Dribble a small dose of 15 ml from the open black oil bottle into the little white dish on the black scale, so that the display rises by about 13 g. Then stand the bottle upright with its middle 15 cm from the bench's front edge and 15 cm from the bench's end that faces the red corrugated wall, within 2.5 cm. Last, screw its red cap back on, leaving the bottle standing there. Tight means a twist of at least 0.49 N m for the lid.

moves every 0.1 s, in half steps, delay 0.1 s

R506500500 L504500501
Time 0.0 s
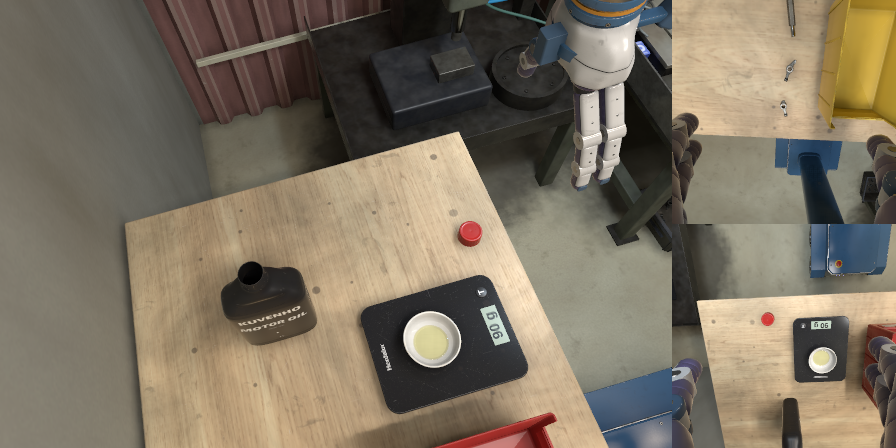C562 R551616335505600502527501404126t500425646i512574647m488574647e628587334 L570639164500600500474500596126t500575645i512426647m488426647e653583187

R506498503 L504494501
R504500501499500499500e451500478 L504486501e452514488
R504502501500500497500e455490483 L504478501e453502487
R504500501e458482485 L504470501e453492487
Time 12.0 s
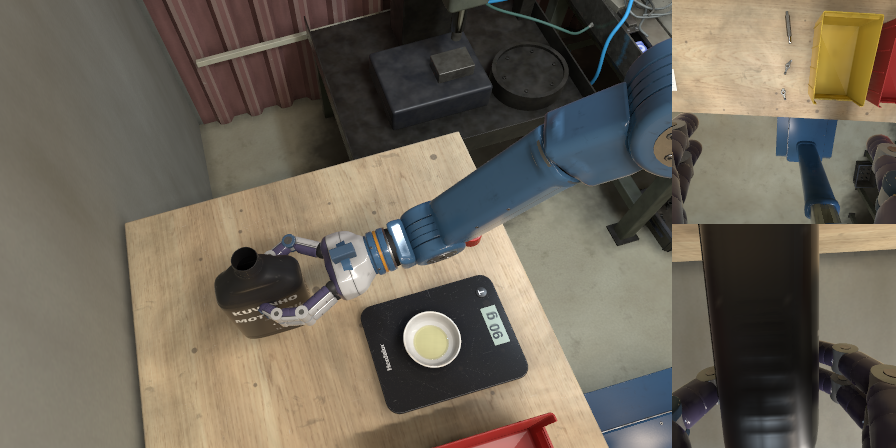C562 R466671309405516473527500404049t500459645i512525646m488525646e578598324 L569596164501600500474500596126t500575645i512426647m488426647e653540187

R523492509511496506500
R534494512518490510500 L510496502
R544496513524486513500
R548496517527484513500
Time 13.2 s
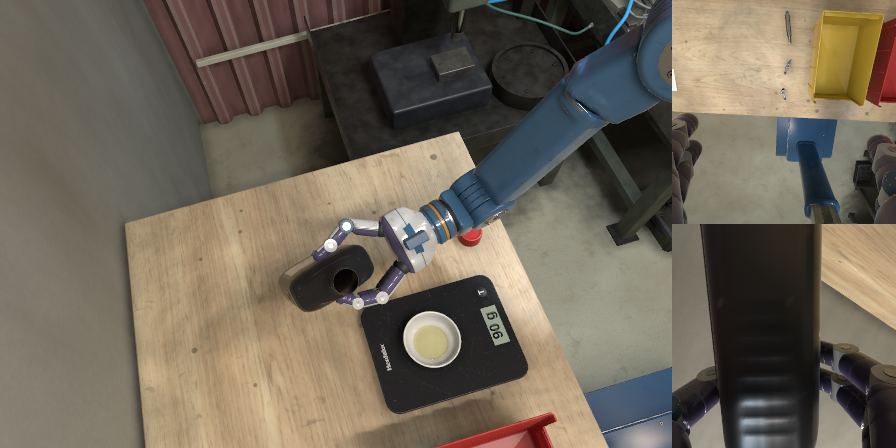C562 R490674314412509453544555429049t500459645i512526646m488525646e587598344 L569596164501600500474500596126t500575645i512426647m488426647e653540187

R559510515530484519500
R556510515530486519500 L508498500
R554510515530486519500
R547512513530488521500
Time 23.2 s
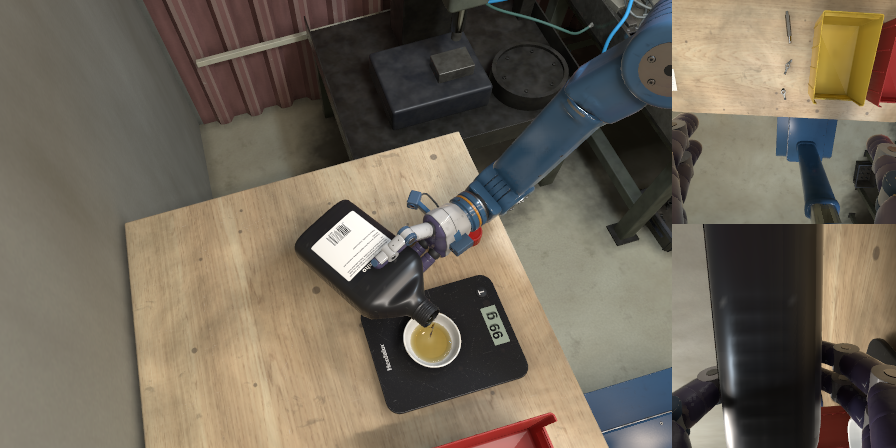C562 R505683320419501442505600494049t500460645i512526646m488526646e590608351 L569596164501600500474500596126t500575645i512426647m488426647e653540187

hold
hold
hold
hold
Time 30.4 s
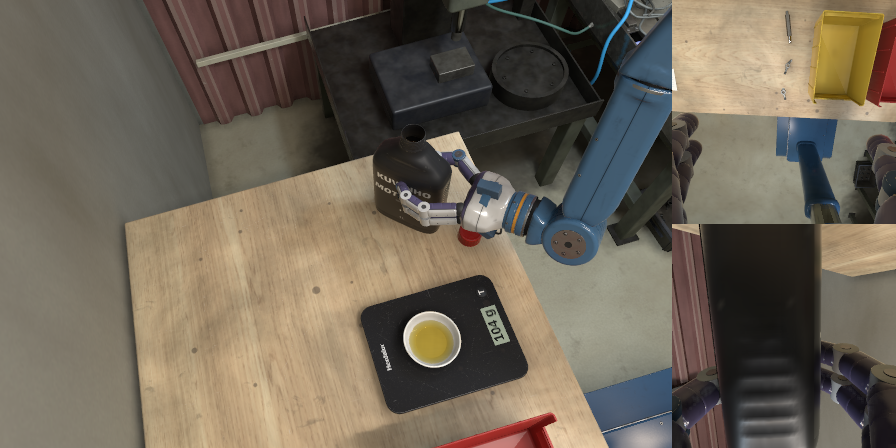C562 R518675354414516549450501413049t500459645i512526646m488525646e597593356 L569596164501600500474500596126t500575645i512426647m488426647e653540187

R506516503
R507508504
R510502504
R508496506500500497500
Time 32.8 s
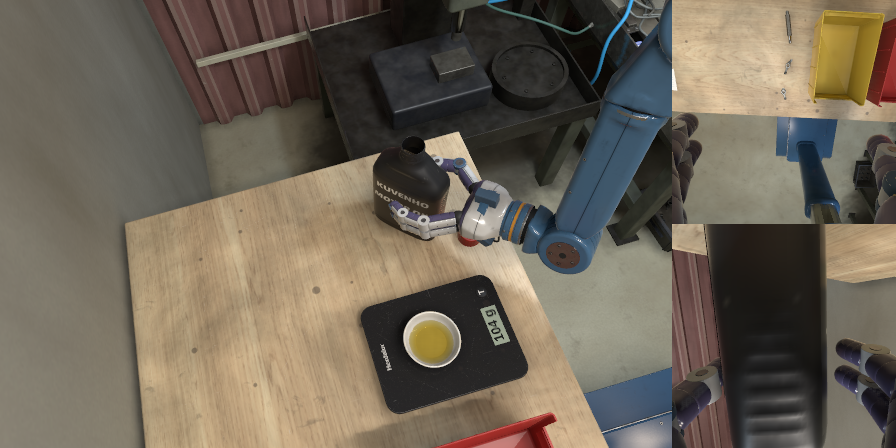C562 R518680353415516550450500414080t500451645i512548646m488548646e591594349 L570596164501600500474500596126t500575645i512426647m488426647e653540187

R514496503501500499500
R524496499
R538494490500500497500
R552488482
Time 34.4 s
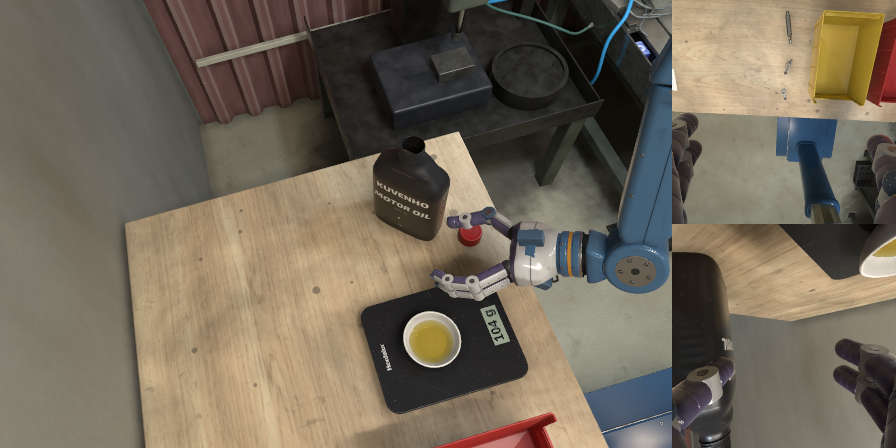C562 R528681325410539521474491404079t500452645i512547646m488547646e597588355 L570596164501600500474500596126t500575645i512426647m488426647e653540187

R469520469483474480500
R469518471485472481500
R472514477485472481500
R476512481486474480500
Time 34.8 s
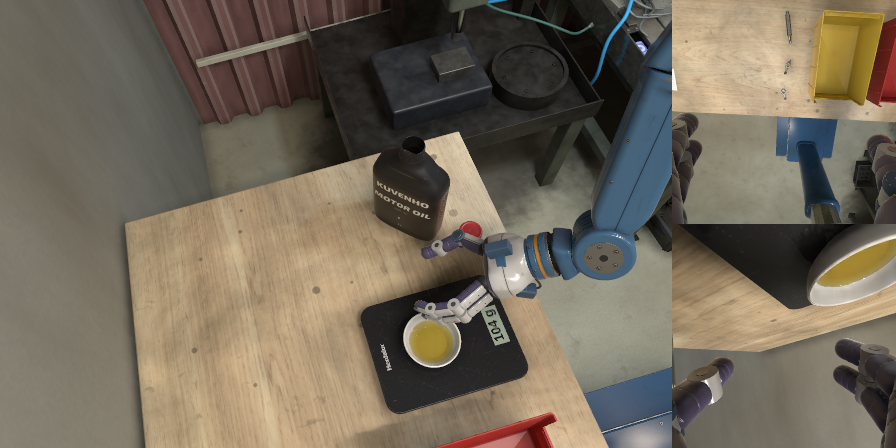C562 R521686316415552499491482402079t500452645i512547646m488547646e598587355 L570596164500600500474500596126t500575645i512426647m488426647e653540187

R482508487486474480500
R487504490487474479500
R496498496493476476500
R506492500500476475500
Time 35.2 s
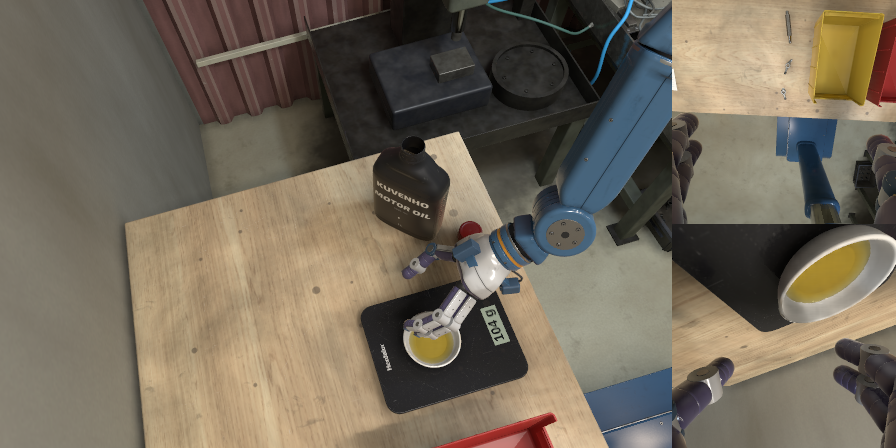C562 R515689311426563478506473404079t500452645i512547646m488547646e600586356 L570596164500600500474500596126t500575645i512426647m488426647e653540187

R518488507500482472500
R531486514503484472500
R547482513499476467500
R558478513499474467500
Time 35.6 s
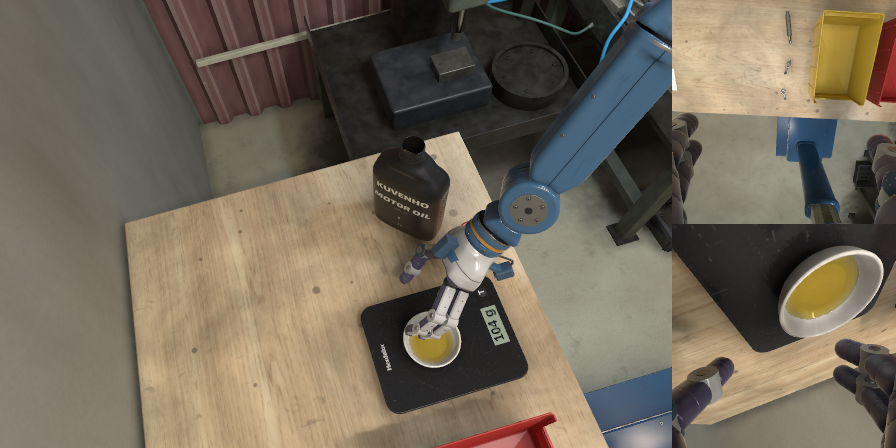C562 R516691311444577469513471405079t500452645i512547646m488547646e600584355 L570596164501600500474500596126t500575645i512426647m488426647e653540187

R568480535507476473500
R573490554514482475500
R576496557516484473500
R577496556519482473500
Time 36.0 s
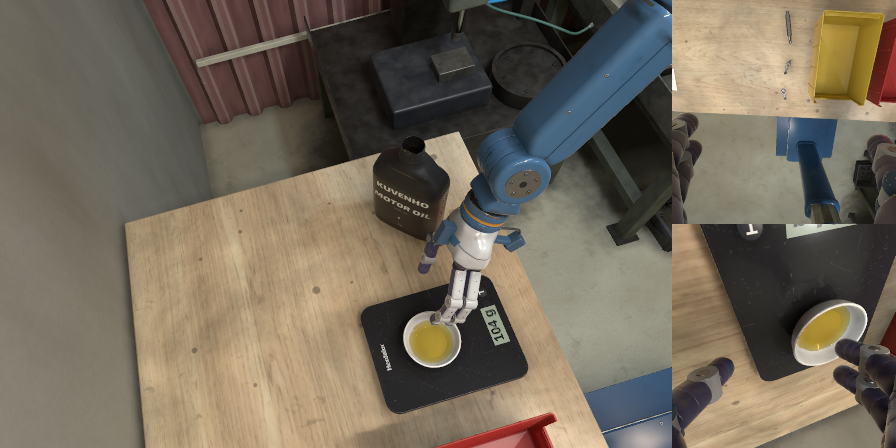C562 R525691317467588466520471406079t500452645i512547646m488547646e604584360 L570596164501600500474500596126t500575645i512426647m488426647e653540187

R574498556521482476500
R573500560526484478500
R570500566528486478500
R564498571527488479500
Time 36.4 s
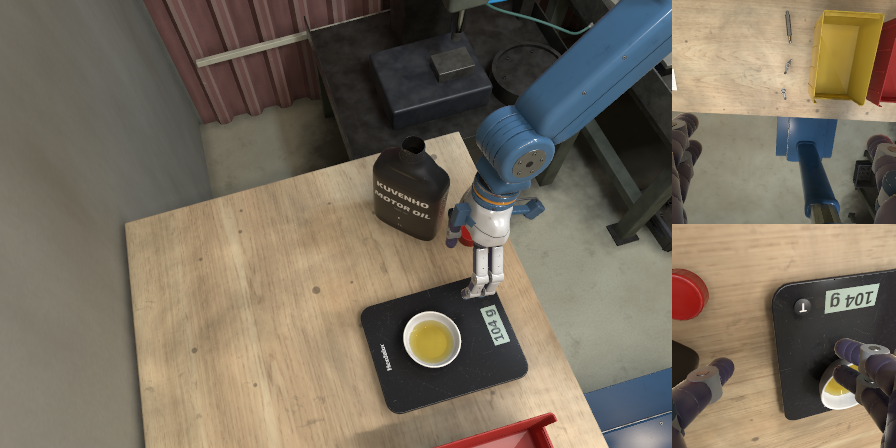C562 R537692327486596477524480405079t500452645i512547646m488547646e611588366 L570596164501600500474500596126t500575645i512426647m488426647e653540187

R557496575527488482500
R549494578528488483500
R539494563521492487500
R532494544514494492500
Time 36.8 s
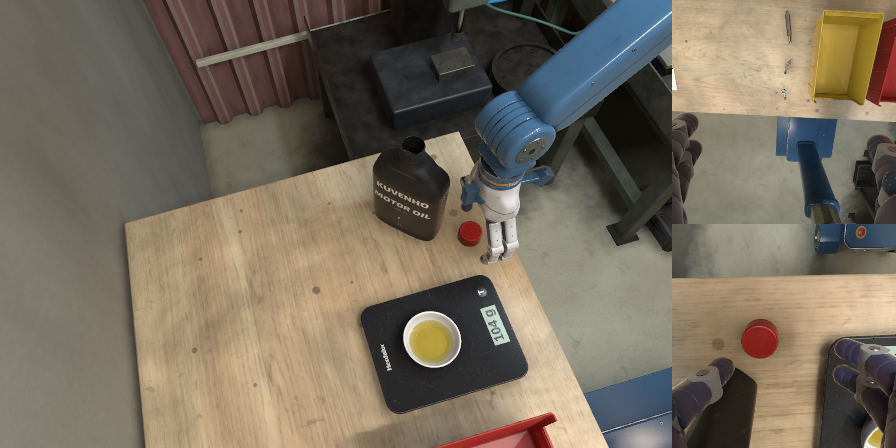C562 R544693342498600496530497405079t500452645i512547646m488547646e614591370 L570596164501600500474500596126t500575645i512426647m488426647e653540187

R525494526509496494500
R523492514
hold
hold
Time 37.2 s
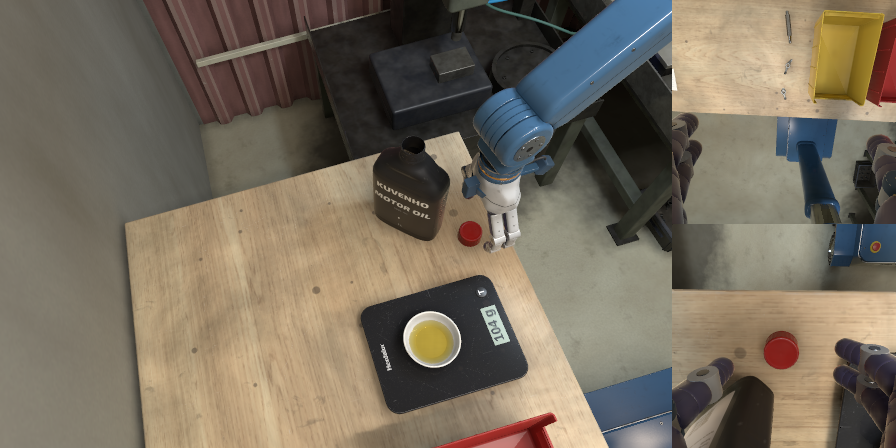C562 R545693346501600501532501405079t500452645i512547646m488547646e614591370 L570596164501600500474500596126t500575645i512426647m488426647e653540187

hold
hold
R520496509
R518496507
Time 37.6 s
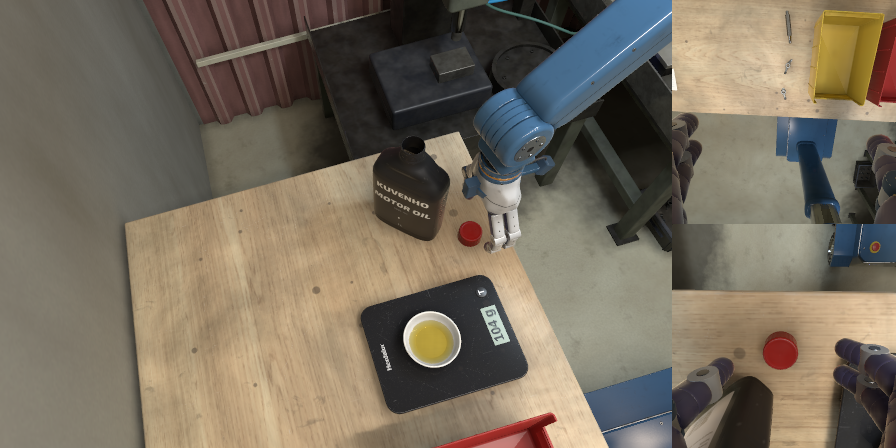C562 R545693346501600501532501405079t500452645i512547646m488547646e615591370 L570596164501600500474500596126t500575645i512426647m488426647e653540187

R518496507
hold
hold
R517498509t500503500i500496500m500496500
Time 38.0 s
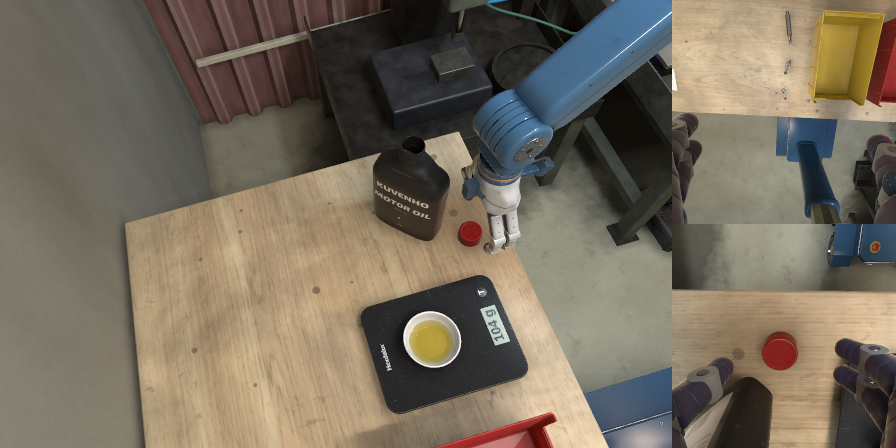C562 R545693346501600501532501405079t500452645i512547646m488547646e614591370 L570596164501600500474500596126t500575645i512426647m488426647e653540187

R515502510t500504500i500495500m500494500
R513510510i500495500
R511516509t500503500i500495500m500495500
R508520509t500505500i500495500m500495500
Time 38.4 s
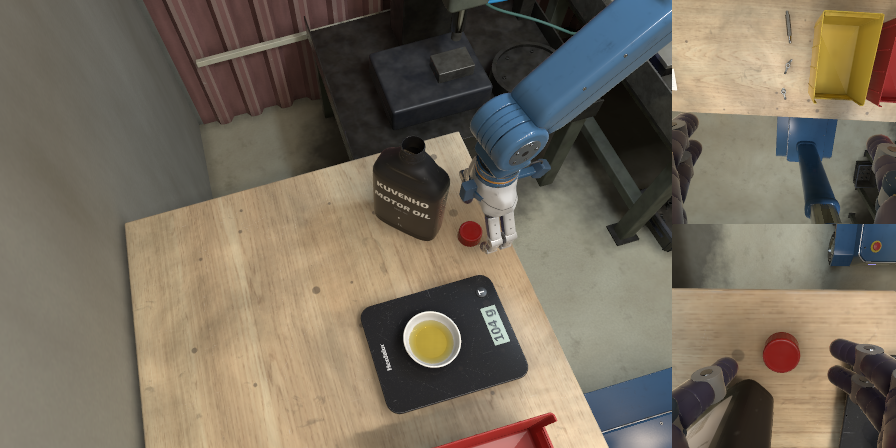C562 R544696346501600501532500405070t500455645i512543646m488542646e612590368 L570596164500600500474500596126t500575645i512426647m488426647e653540187

R507522510i500495500m500495500
R508522509500502500500t500505500i500495500m500495500
R510518507t500505500i500495500m500495500
R510514507t500505500i500495500m500495500
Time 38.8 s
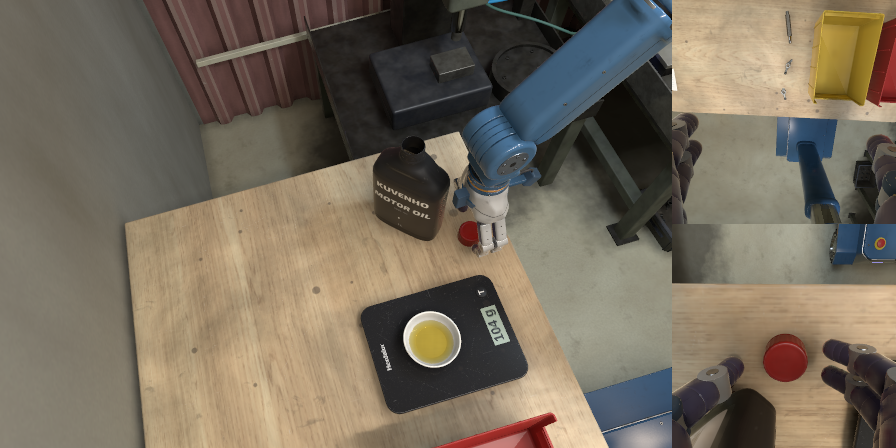C562 R543702347501600501532501405060t500460645i512537646m488537646e606589363 L570596164500600500474500596126t500575645i512426647m488426647e653540187

R513512507t500505500i500495500m500495500
R514506506t500505500i500495500m500495500
R514500506t500505500i500495500m500495500
Rt500504500i500495500m500495500
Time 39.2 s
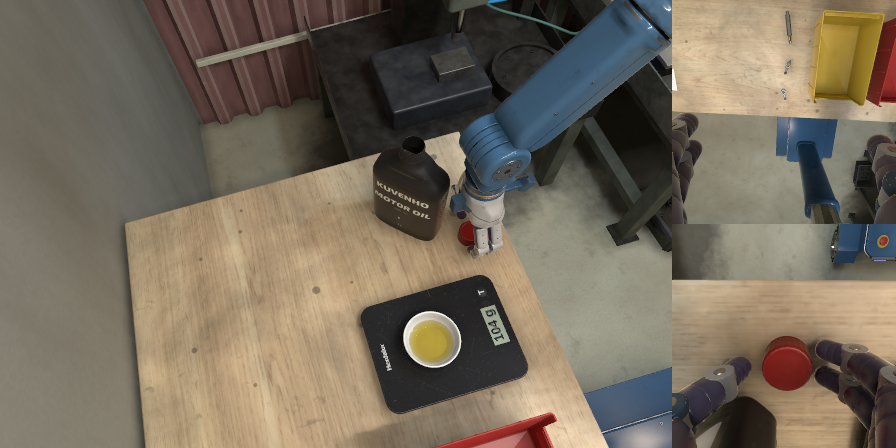C562 R542705347501600501532500405048t500466645i512532646m488531646e603589361 L570596164501600500474500596126t500575645i512426647m488426647e653540187

R517494506t500505500i500495500m500495500
R517494506t500504500i500495500m500495500
Rt500505500i500495500m500495500
Rt500504500i500495500m500496500
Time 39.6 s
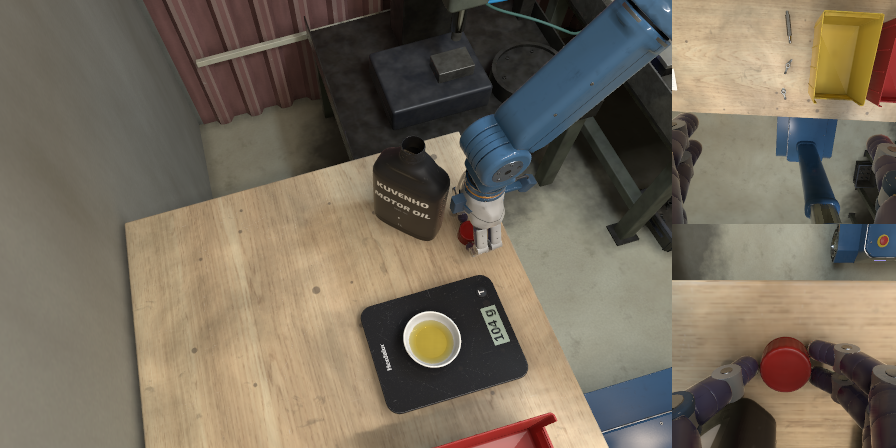C562 R542706347501600501532500405037t500471645i512526646m488525646e603590361 L570596164501600500474500596126t500575645i512426647m488426647e653540187

Rt500504500i500495500m500496500
Rt500499500i500499500m500501500
Rt500511497i500492498m500492498
Rt500524491i500483494m500483494
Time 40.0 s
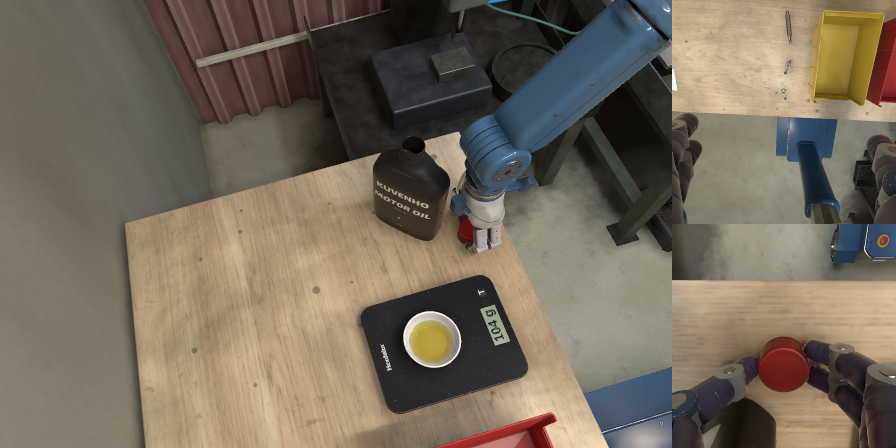C562 R542706347501600501532500405034t500472646i512523647m488524647e603590361 L570596164501600500474500596126t500575645i512426647m488426647e653540187

Rt500532485i500476490m500476490
Rt500530486
Rt500530486i500475490m500475490
Rm500475491
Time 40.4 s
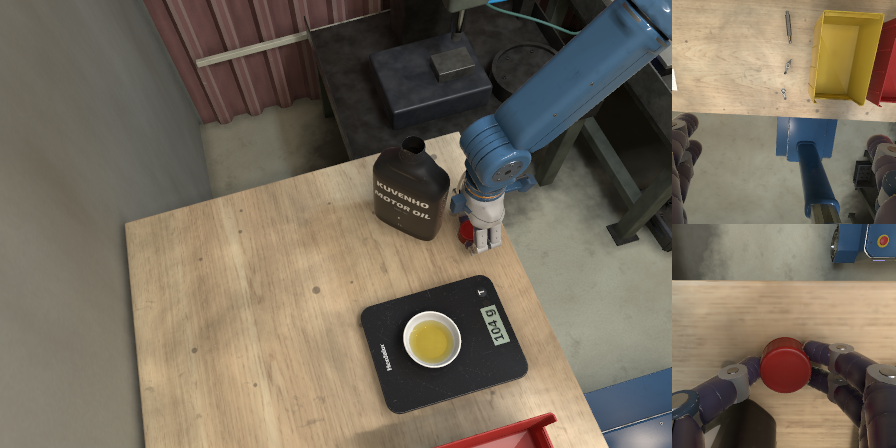C562 R542706347501600501532500405029t500476644i512522646m488523646e603590361 L570596164501600500474500596126t500575645i512426647m488426647e653540187

hold
hold
R517476506
R520456506500498497500
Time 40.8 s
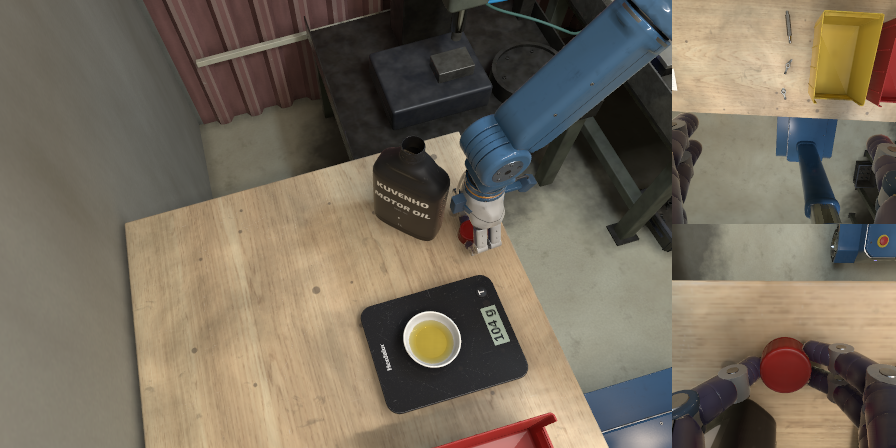C562 R542705347501600501532500405029t500476644i512522646m488523646e603590361 L570596164501600500474500596126t500575645i512426647m488426647e653540187

R524430507501492496500
R524410516501484493500
R521398530502476490500
R512398544503472489500
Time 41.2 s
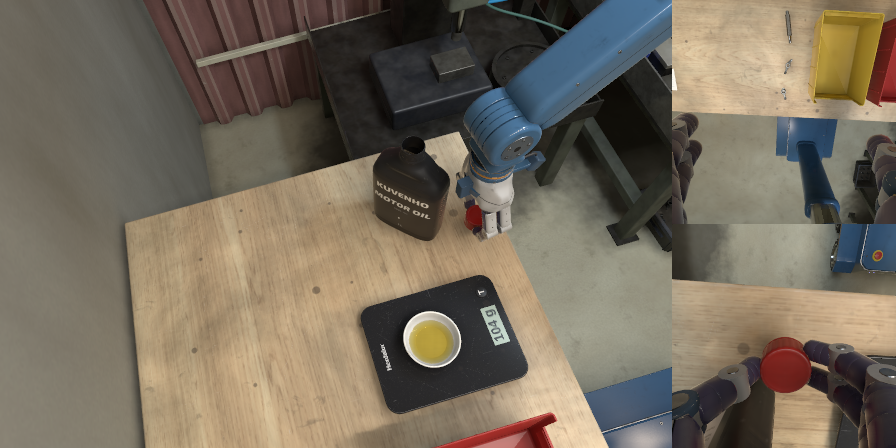C562 R543691348503600502540500408029t500476644i512522646m488523646e611588366 L570596164501600500474500596126t500575645i512426647m488426647e653540187

R505400554502472490500
R498400558499472490500
R492398555499472493500
R487398547499474496500
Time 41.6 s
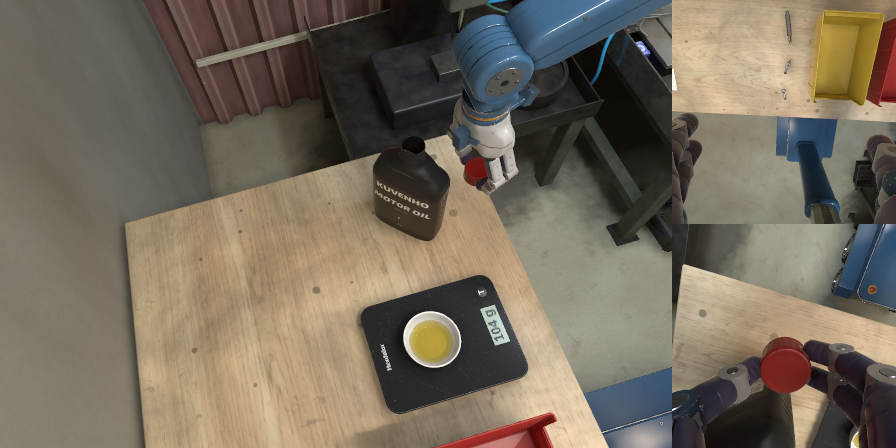C562 R540670358509600503558497419029t500476644i512522646m488523646e616585369 L570596164501600500474500596126t500575645i512426647m488426647e653540187

R477400528497476500500
R466404511497476503500
R453416493497476506500
R442434478497476506500
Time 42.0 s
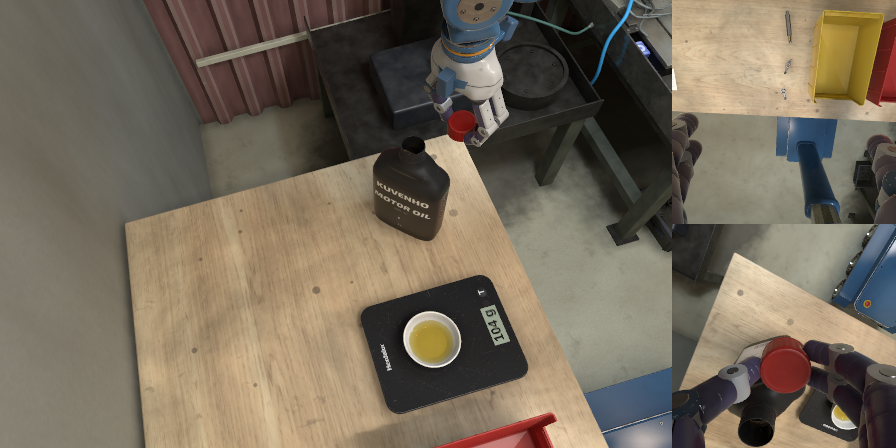C562 R532650362507600503573497431029t500476644i512522646m488522646e613575361 L570596164500600500474500596126t500575645i512426647m488426647e653540187

R435462463496476507500
R435488454497476508500
R451504461497482508500
R472510474497490506500
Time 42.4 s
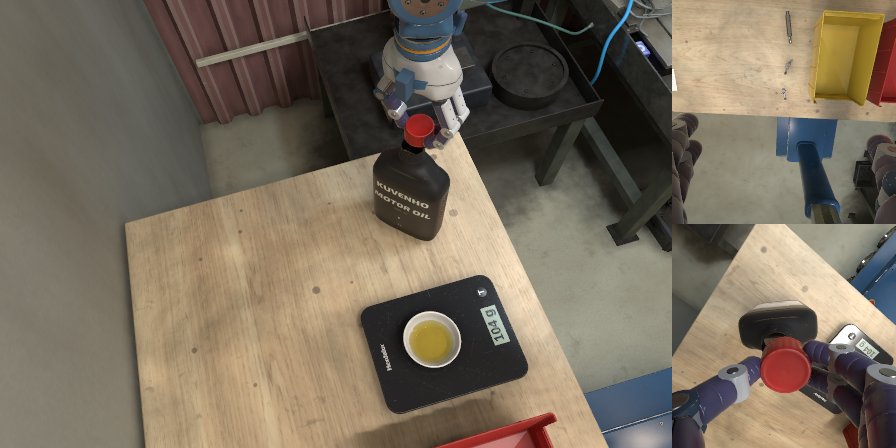C562 R516643353502600501584499446029t500476644i512522646m488522646e601570345 L570596164500600500474500596126t500575645i512426647m488426647e654540187

R496506490
hold
hold
hold
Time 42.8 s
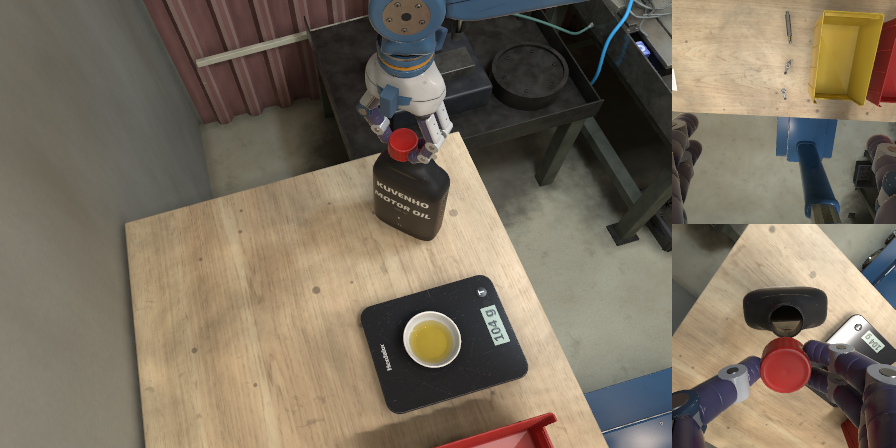C562 R512645350500600500586500449029t500476644i512522646m488522646e597572341 L570596164501600500474500596126t500575645i512426647m488426647e653540187

hold
hold
R511498506
R511498506
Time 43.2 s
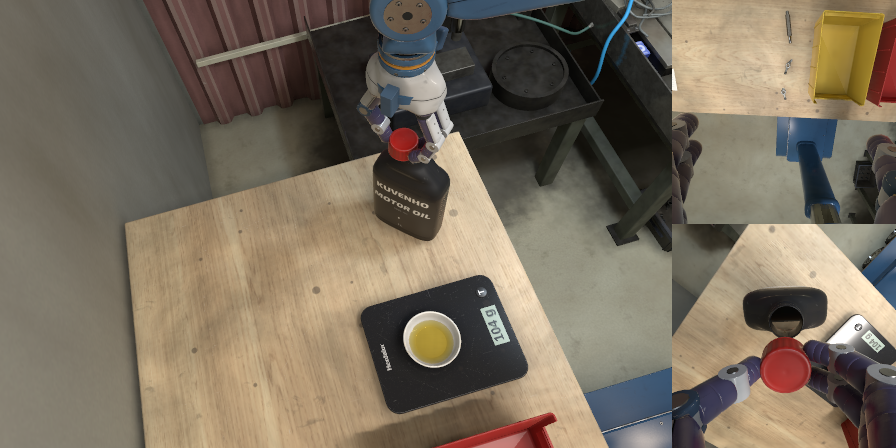C562 R512645350500600500586500449029t500476644i512522646m488522646e597572341 L570596164501600500474500596126t500575645i512426647m488426647e653540187

hold
hold
hold
R517500509
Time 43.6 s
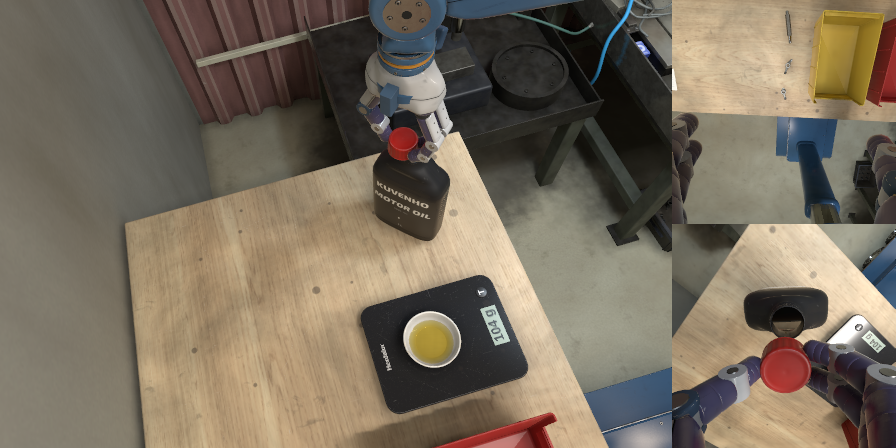C562 R512645351500600500586500449029t500476644i512522646m488522646e597572341 L570596164501600500474500596126t500575645i512426647m488426647e653540187

R520504514
R525508520
R529510524
R528510523t500529487m500475490
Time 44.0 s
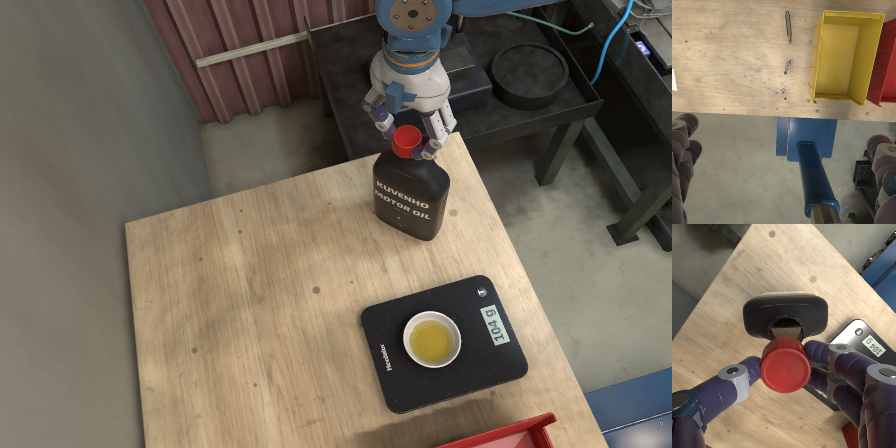C562 R514646353500600500586500449029t500476644i512522646m488522646e598572343 L570596164501600500474500596126t500575645i512426647m488426647e653540187

R524510516
R518510510
R514506506
R513502504
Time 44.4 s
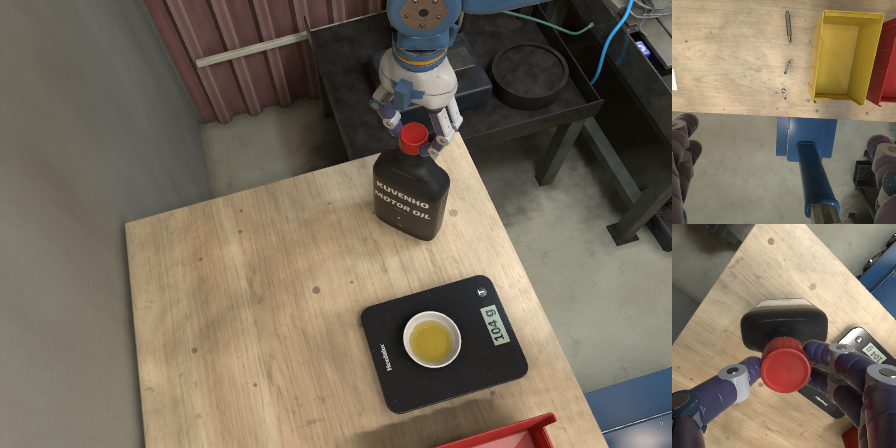C562 R516649356500600500586500448029t500476644i512522646m488522646e600573347 L570596164501600500474500596126t500575645i512426647m488426647e653540187

hold
hold
hold
R513508504
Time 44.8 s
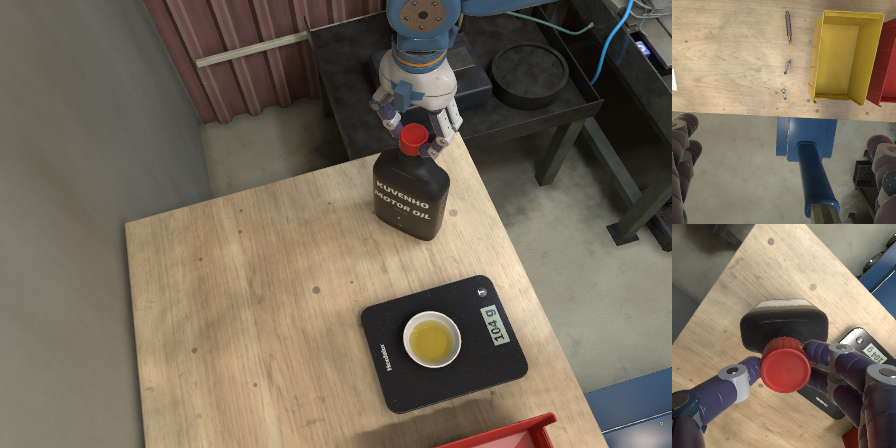C562 R516649356500600500586500448029t500476644i512522646m488522646e600573347 L570596164501600500474500596126t500575645i512426647m488426647e653540187

R513518504
R513526504
R513530504
R513532504
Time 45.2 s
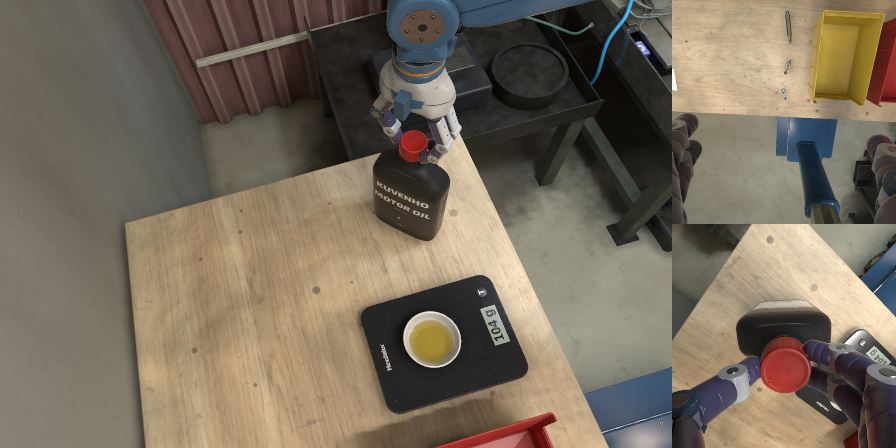C562 R516654356500600500586500448029t500476644i512522646m488522646e600574347 L570596164501600500474500596126t500575645i512426647m488426647e653540187

R513532504
R513534504
R511532503500500497500t500531486i500478492m500478492
R510532504
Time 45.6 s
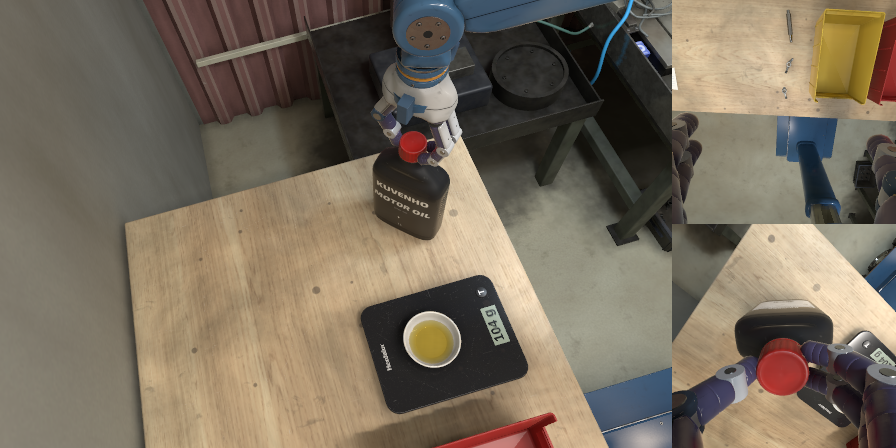C562 R517655356498600501586502448029t500474644i512520645m488520645e599575347 L571596163500600500474500596126t500575645i512426647m488426647e653540187

hold
R511532506499508496500
R511534506499542496500
R511536506499580496500
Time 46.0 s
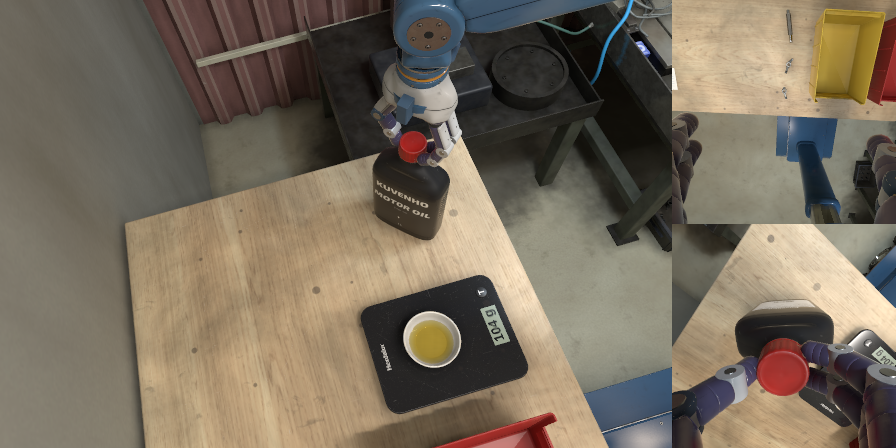C562 R517655356498600501583502444029t500475644i512521645m488521645e599575347 L571596163500600500474500596126t500575645i512426647m488426647e653540187

R511536506499600496500
R511536509499604496500
R511538509499606496500
R513538507499604496500
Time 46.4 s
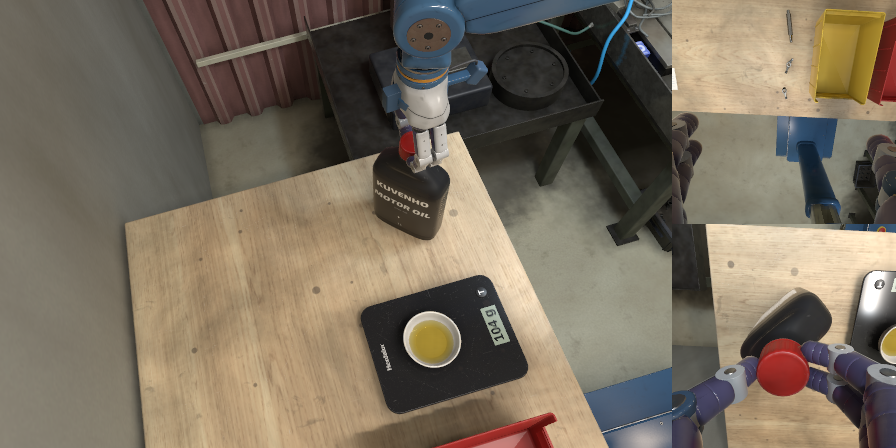C562 R517655356498600501526502403029t500475644i512521644m488521645e599575347 L571596163500600501474500596126t500575645i512426647m488426647e653540187

R511538509499602496500
R511538509497604494500
R513540507497606494500
R511538506499606496500
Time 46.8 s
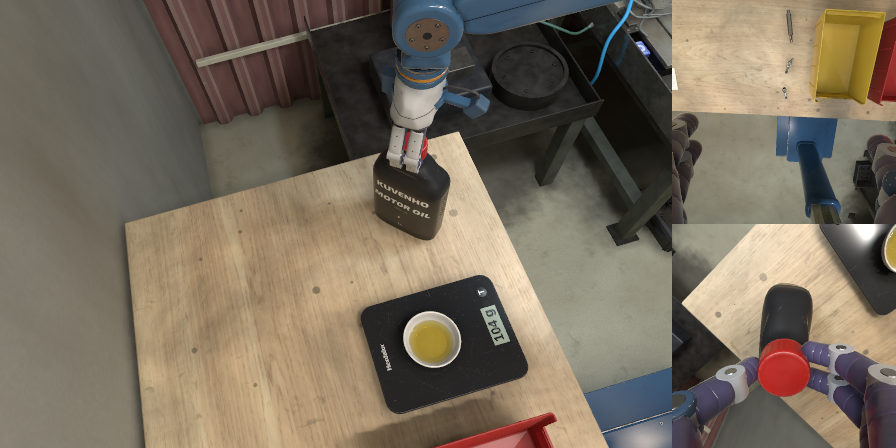C562 R517655356499600501454500411029t500475644i512521644m488521645e599575347 L571596163500600501474499596126t500575645i512426647m488426647e653540187

R510538507499606496500
R510538507499604496500
R511538506500602494500
R511538506500606494500
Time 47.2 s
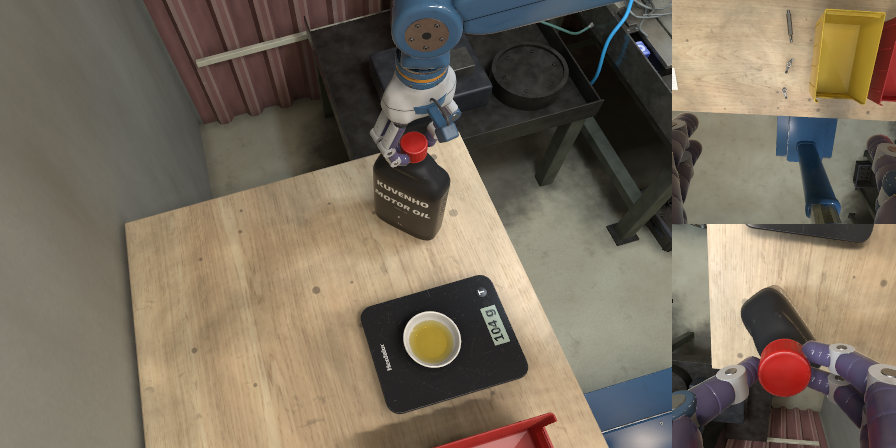C562 R517655356499600501406499467029t500476643i512522644m488522645e599575347 L571596163500600501474499596126t500575645i512426647m488426647e653540187

R510538507499606496500
R510538507497604497500
R510538507496606496500
R510540507497606494500
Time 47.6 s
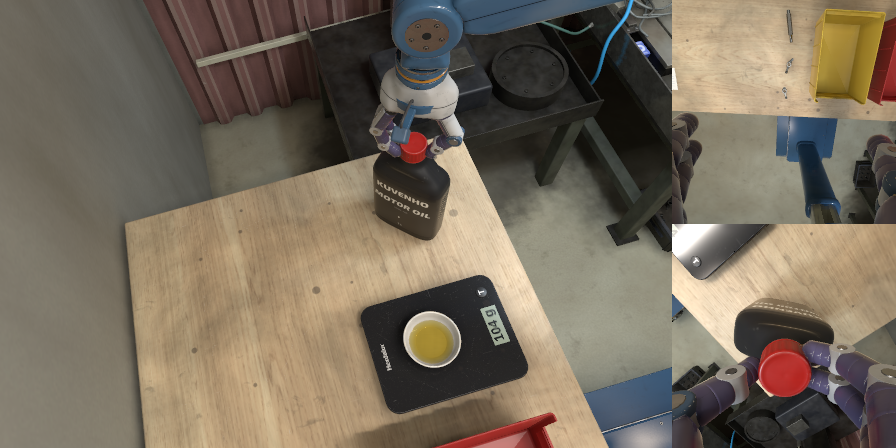C562 R517656356499600500408499540029t500476643i512522645m488522645e599575347 L571596163500600501474499596126t500575645i512426647m488426647e653540187

R508538506500606494500
R508538506500604494500
R508540506499604496500
R510538507499596496500
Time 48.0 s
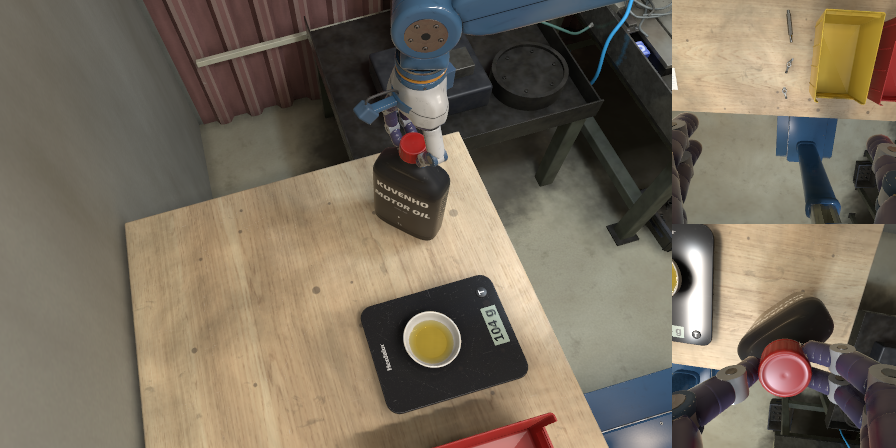C562 R517656356499600500462499592029t500476643i512522644m488522645e598576347 L571596163500600501474499596126t500575645i512426647m488426647e653540187

R510538507499564496500
hold
R508538506
hold
